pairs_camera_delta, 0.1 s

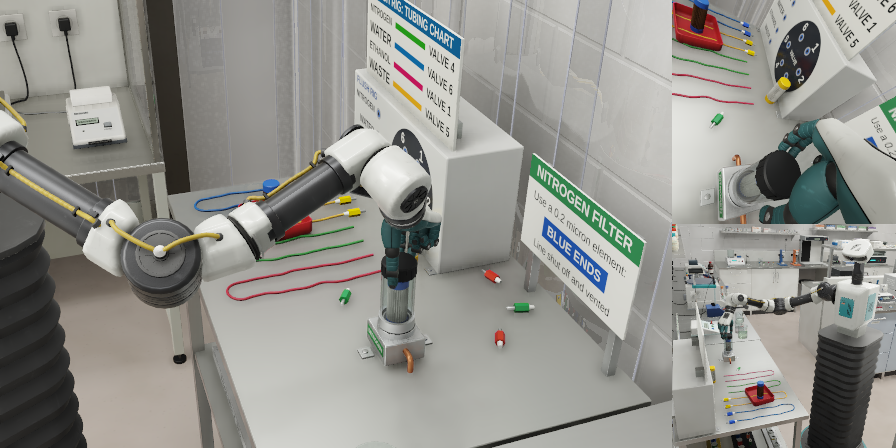R 97 63 1281, 0 87 50, 31 -48 82, 65, tips 15 7 124, 24 87 125, 6 87 125, -10 40 66, -22 39 60. Base. Camera 865, 0 -86 -51

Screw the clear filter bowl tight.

position x=+1 y=-1 z=+1 rotation rx=+0.1 ry=-16.0 rz=-9.3 grip=+1 thumb thumb_x=+0 thumb_y=+0 thumb_z=+0 index index_x=+0 index_y=+0 index_z=+0 middle middle_x=+0 middle_y=+0 middle_z=+0 ring ring_x=+0 ring_y=+0 ring_z=+0 little little_x=+0 little_y=+0 little_z=+0 | base forward=+0 left=+0 turn_left=+0.0
